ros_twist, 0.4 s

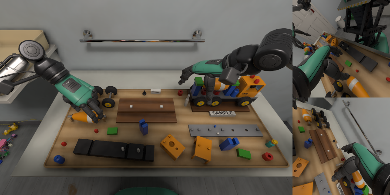R 437 -164 964, 0 1 -100, 79 61 1, 96, tips 15 -12 123, 21 106 124, 4 106 125, -13 107 122, -28 104 102. L 382 204 908, 0 0 -100, 44 90 0, 74, tips 15 -2 124, 24 -91 126, 6 -91 125, -10 -40 66, -21 -39 59. Base. Head 0 43. Camera 136 0 1290, 64 0 -77, 0 -100 0

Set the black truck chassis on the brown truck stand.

right_twist: {linear: {x: 0.013, y: -0.219, z: -0.036}, angular: {x: -0.02, y: -0.01, z: 0.57}}
right_gripper: {position: 0.096}
right_thumb: {thumb_x: 0.000, thumb_y: 0.000, thumb_z: 0.000}
right_index: {index_x: 0.000, index_y: 0.000, index_z: 0.000}
right_middle: {middle_x: 0.000, middle_y: 0.000, middle_z: 0.000}
right_ring: {ring_x: 0.000, ring_y: 0.000, ring_z: 0.000}
right_little: {little_x: 0.000, little_y: 0.000, little_z: 0.000}
left_twist: {linear: {x: -0.071, y: -0.076, z: -0.083}, angular: {x: -0.01, y: -0.01, z: -1.22}}
left_gripper: {position: 0.074}
left_thumb: {thumb_x: 0.000, thumb_y: 0.000, thumb_z: 0.000}
left_index: {index_x: 0.000, index_y: 0.000, index_z: 0.000}
left_middle: {middle_x: 0.000, middle_y: 0.000, middle_z: 0.000}
left_ring: {ring_x: 0.000, ring_y: 0.000, ring_z: 0.000}
left_little: {little_x: 0.000, little_y: 0.000, little_z: 0.000}
cmd_vel: {linear: {x: 0.000, y: 0.000}, angular: {z: 0.000}}
head: {pan: 0.00, tilt: 0.00}
